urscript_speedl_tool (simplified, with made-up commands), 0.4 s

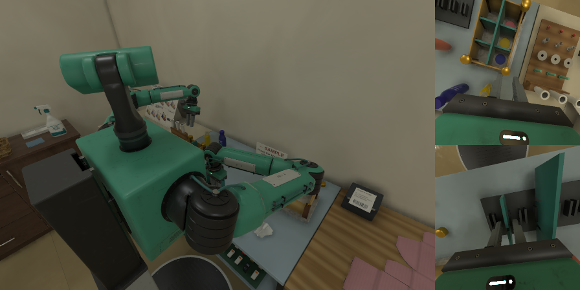R -49 708 681, 0 100 0, -72 0 70, 24. L -210 588 1113, -19 95 -24, -78 0 63, 24. Base. Camera 772, -3 56 83, 100 6 0

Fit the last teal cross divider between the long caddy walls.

right: speedl(in_tool([0.000, 0.000, 0.000, 0.00, 0.00, 0.00]), a=5)
right: rq_move(255)
left: speedl(in_tool([0.000, 0.000, 0.000, 0.00, 0.00, 0.00]), a=5)
left: rq_move(200)
set_base([0.000, 0.000, 0.000])
